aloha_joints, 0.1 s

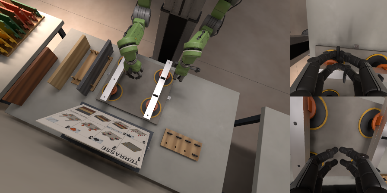R joints -10 -12 50 76 125 152 29, 456 -98 944, -3 13 -99, -18 98 13, 1, tips 19 -8 147, 18 10 147, -18 10 147, -18 -10 147. L joints -12 -40 62 92 59 -147 -105, 359 144 941, 1 1 -100, 100 8 1, 2, tips 19 7 146, 18 -11 146, -18 -4 145, -18 5 145. Torso joints 792. Base. Camera 821 72 1691, -33 -8 -94, -39 92 6
[-0.201, -0.704, 1.078, 1.598, 1.028, -2.574, -1.824, 0.01, 0.019, 0.007, 0.146, 0.018, -0.011, 0.146, -0.018, -0.004, 0.145, -0.018, 0.005, 0.145, -0.175, -0.214, 0.872, 1.330, 2.176, 2.653, 0.514, 0.01, 0.019, -0.008, 0.147, 0.018, 0.010, 0.147, -0.018, 0.010, 0.147, -0.018, -0.010, 0.147, 0.792, 0.000, 0.000, 0.000]

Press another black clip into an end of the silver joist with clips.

[-0.378, -0.862, 1.207, 1.602, 1.008, -2.535, -1.700, 0.00, 0.019, -0.017, 0.131, 0.018, 0.025, 0.124, -0.018, 0.029, 0.122, -0.018, -0.027, 0.123, -0.250, -0.132, 0.735, 1.399, 2.355, 2.568, 0.762, 0.00, 0.019, -0.005, 0.147, 0.018, 0.005, 0.147, -0.018, 0.005, 0.147, -0.018, -0.005, 0.147, 0.790, 0.000, 0.000, 0.000]
